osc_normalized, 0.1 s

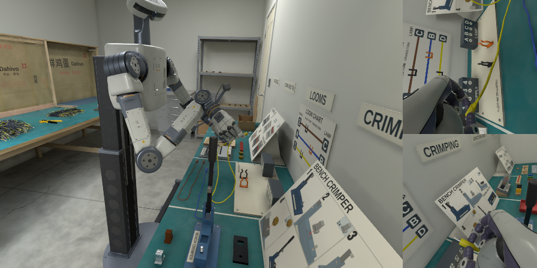R 519 -169 1079, 73 13 -67, 17 -98 0, 1, tips 18 35 106, 19 56 108, 6 46 63, -10 43 55, -22 42 50. L 454 142 930, 46 34 -82, -64 77 -5, 1, tips 18 -35 107, 18 -57 108, 7 -45 63, -10 -43 56, -22 -42 51. Base. Camera 476 -953 1333, -15 94 -31, 99 17 4

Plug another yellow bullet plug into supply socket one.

[0.050, -0.014, 0.044, -0.005, -0.027, -0.031, 1.00, 0.000, 0.000, 0.000, 0.000, 0.000, 0.000, 0.000, 0.000, 0.000, 0.000, 0.000, 0.000, 0.000, 0.000, 0.000, 0.063, 0.004, 0.127, -0.008, 0.001, -0.092, 1.00, 0.000, -0.011, -0.012, 0.001, 0.006, -0.007, 0.000, 0.000, 0.000, 0.000, 0.000, 0.000, 0.000, 0.000, 0.000, 0.000, 0.000, 0.000]
